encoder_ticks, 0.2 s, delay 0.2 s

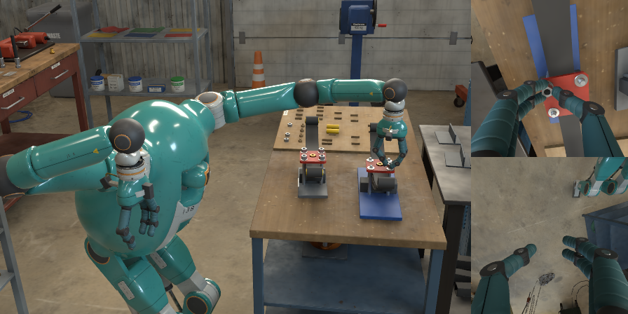R joints 115 136 -63 122 121 -108 -71, 266 -460 233, 0 0 -100, 0 100 0, 40, tips 0 -29 145, 12 28 146, -12 28 146. L joints 114 58 -68 49 -90 100 -163, 661 327 129, 1 1 -100, -100 -1 -1, 5, tips 0 11 145, 12 -10 146, -12 -12 146. Torso joints 382. Base. Camera 916 -1311 886, -40 82 -41, 91 42 -4
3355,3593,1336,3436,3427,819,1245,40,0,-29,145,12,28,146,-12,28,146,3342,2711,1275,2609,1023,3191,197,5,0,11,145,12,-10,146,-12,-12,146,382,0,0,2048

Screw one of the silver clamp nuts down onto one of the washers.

3355,3593,1335,3435,3426,819,1245,41,0,-29,145,12,28,146,-12,27,146,3343,2708,1275,2603,1024,3193,130,0,0,2,140,12,-3,143,-12,-7,145,382,0,0,2048
